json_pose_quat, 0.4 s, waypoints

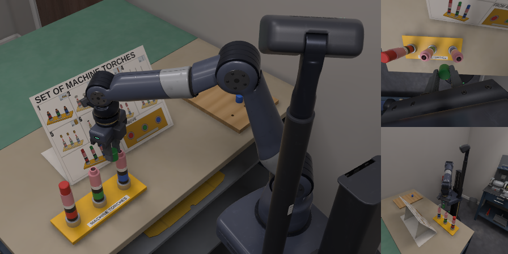R 381 369 205, 1 0 -100, 54 -84 1, 27. Base. Camera -514 693 1147, 62 -40 -67, -54 -84 0
{"arm": {"position": [0.381, 0.369, 0.205], "rotation": [0.003, 0.959, 0.284, 0.003], "gripper": 0.027}, "base": [0.000, 0.000, 0.000]}

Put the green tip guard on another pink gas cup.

{"arm": {"position": [0.388, 0.427, 0.202], "rotation": [-0.003, 0.954, 0.301, 0.003], "gripper": 0.001}}
